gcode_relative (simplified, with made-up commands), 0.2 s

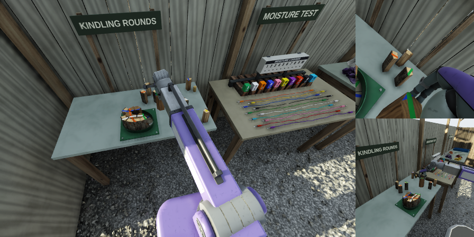R 744 125 268, -1 0 -100, 100 2 -1, 39, tips 15 19 122, 23 74 123, 6 72 123, -8 29 64, -17 31 56. Base. Head -12 50. Camera 32 155 874, 63 -14 -77, -21 -98 0

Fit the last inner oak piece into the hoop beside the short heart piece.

G91 G1 X6.4 Y29.0 Z-1.4 A-0.1 B0.1 C-7.9 S24.7
